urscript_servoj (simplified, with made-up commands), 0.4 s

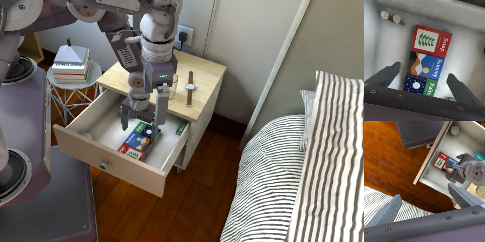R joints -15 20 89 0 71 15, 425 -89 375, 0 0 -100, 0 100 0, 110. L joints -16 56 102 0 21 65, 424 79 76, 0 0 -100, -75 66 0, 110. Torso joints 260. Camera 282 -576 841, 30 63 -71, 94 -31 12
right: servoj([-0.2643, 0.3470, 1.5503, -0.0003, 1.2432, 0.2645])
right: rq_move(0)
left: servoj([-0.2880, 0.9824, 1.7887, 0.0026, 0.3667, 1.1358])
left: rq_move(0)
set_torso([0.260])

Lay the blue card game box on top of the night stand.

left: servoj([-0.2907, 1.1011, 1.7338, 0.0023, 0.3019, 1.1386])
